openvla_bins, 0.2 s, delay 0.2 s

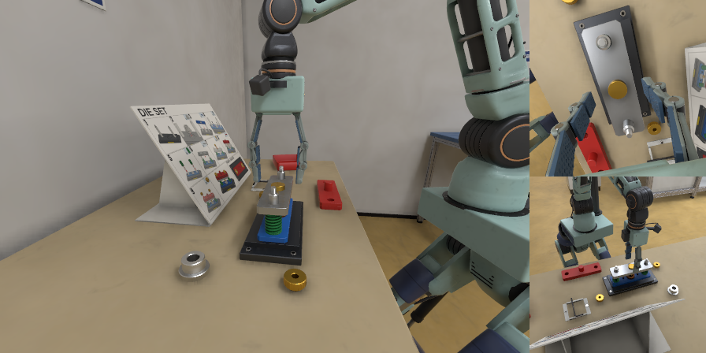R 27 -8 492, 1 95 30, -99 -4 16, 75. Base. Camera 272, -1 -95 -30

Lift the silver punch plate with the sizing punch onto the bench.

128 132 130 128 128 128 138 128 128 128
